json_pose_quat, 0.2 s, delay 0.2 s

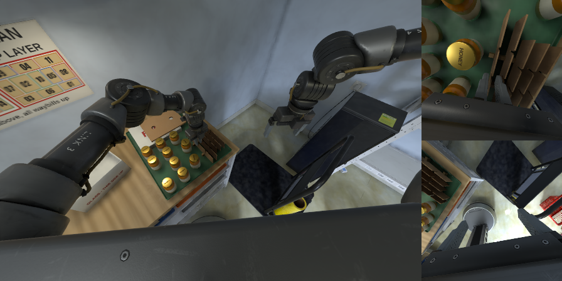R 440 -310 290, 0 0 -100, 0 -100 0, 110. L 571 28 80, -1 0 -100, 57 -82 0, 15. Base. Head -5 55. Camera 122 -6 726, 57 -5 -82, -8 -100 0
{"right": {"position": [0.440, -0.310, 0.290], "rotation": [0.002, -1.000, 0.000, -0.002], "gripper": 0.110}, "left": {"position": [0.571, 0.028, 0.080], "rotation": [0.001, 0.953, 0.301, -0.003], "gripper": 0.015}, "base": [0.000, 0.000, 0.000], "head": [-0.081, 0.959]}

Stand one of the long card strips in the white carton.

{"left": {"position": [0.570, 0.026, 0.052], "rotation": [0.002, 0.953, 0.301, 0.001]}}
